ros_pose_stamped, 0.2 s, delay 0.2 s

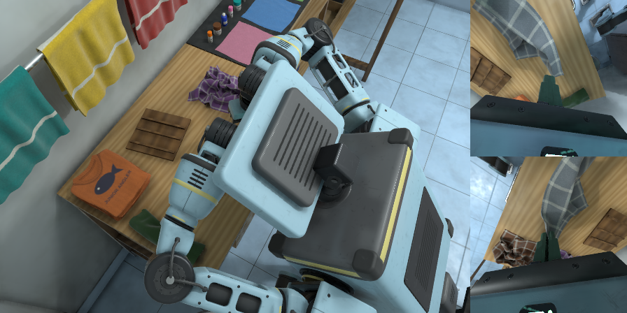R 437 -157 950, 13 -2 -99, 72 69 9, 3. L 443 11 949, 14 -2 -99, -63 77 -10, 0. Base. Camera 217 372 1811, 21 -43 -88, -91 -41 -2
right_pose: {position: {x: 0.4373, y: -0.1566, z: 0.9501}, orientation: {x: 0.395, y: 0.916, z: 0.019, w: 0.063}}
right_gripper: {position: 0.0026}
left_pose: {position: {x: 0.4433, y: 0.0115, z: 0.9494}, orientation: {x: -0.337, y: 0.939, z: -0.032, w: 0.062}}
left_gripper: {position: 0.0000}
base: {forward: 0.0000, left: 0.0000, turn_left: 0.000}

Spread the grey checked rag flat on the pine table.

right_pose: {position: {x: 0.4535, y: -0.1434, z: 0.9743}, orientation: {x: 0.407, y: 0.909, z: 0.026, w: 0.082}}
right_gripper: {position: 0.0038}
left_pose: {position: {x: 0.4667, y: 0.0330, z: 0.9740}, orientation: {x: -0.331, y: 0.940, z: -0.038, w: 0.077}}
base: {forward: -0.0001, left: 0.0000, turn_left: 0.000}
